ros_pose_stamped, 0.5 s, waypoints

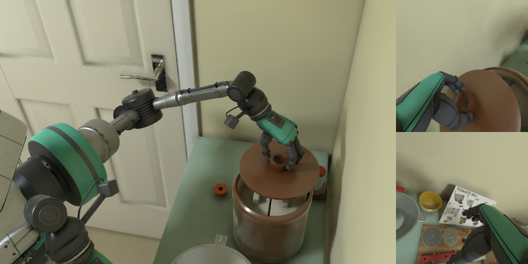R 430 39 395, 0 0 -100, 100 0 0, 96, tips 15 -12 123, 21 106 124, 4 106 125, -13 107 122, -28 104 102. L 386 594 259, 6 1 -100, -98 -20 -6, 42, tips 15 -18 124, 24 -75 125, 6 -75 125, -10 -43 56, -22 -42 51. Base. Camera 774 -119 1109, -50 54 -68, 76 64 -5
right_pose: {position: {x: 0.4298, y: 0.0386, z: 0.3952}, orientation: {x: -0.707, y: -0.707, z: 0.001, w: 0.000}}
right_gripper: {position: 0.0960}
right_thumb: {thumb_x: 0.0149, thumb_y: -0.0120, thumb_z: 0.1231}
right_index: {index_x: 0.0211, index_y: 0.1056, index_z: 0.1242}
right_middle: {middle_x: 0.0039, middle_y: 0.1063, middle_z: 0.1253}
right_ring: {ring_x: -0.0126, ring_y: 0.1067, ring_z: 0.1216}
right_little: {little_x: -0.0282, little_y: 0.1043, little_z: 0.1022}
left_pose: {position: {x: 0.3860, y: 0.5943, z: 0.2594}, orientation: {x: -0.774, y: 0.632, z: -0.020, w: 0.022}}
left_gripper: {position: 0.0425}
left_thumb: {thumb_x: 0.0151, thumb_y: -0.0176, thumb_z: 0.1242}
left_index: {index_x: 0.0244, index_y: -0.0751, index_z: 0.1255}
left_middle: {middle_x: 0.0060, middle_y: -0.0750, middle_z: 0.1251}
left_ring: {ring_x: -0.0102, ring_y: -0.0425, ring_z: 0.0560}
left_little: {little_x: -0.0219, little_y: -0.0419, little_z: 0.0506}
base: {forward: 0.0000, left: 0.0000, turn_left: 0.000}

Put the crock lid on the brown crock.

right_pose: {position: {x: 0.4291, y: 0.0376, z: 0.3955}, orientation: {x: -0.707, y: -0.707, z: 0.000, w: 0.000}}
left_pose: {position: {x: 0.3917, y: 0.5684, z: 0.2601}, orientation: {x: -0.775, y: 0.632, z: -0.022, w: 0.022}}
left_gripper: {position: 0.0276}
left_thumb: {thumb_x: 0.0163, thumb_y: -0.0434, thumb_z: 0.1174}
left_index: {index_x: 0.0228, index_y: -0.0629, index_z: 0.1231}
left_middle: {middle_x: 0.0058, middle_y: -0.0620, middle_z: 0.1209}
left_ring: {ring_x: -0.0106, ring_y: -0.0420, ring_z: 0.0567}
left_little: {little_x: -0.0215, little_y: -0.0419, little_z: 0.0505}
base: {forward: 0.0001, left: 0.0000, turn_left: 0.000}
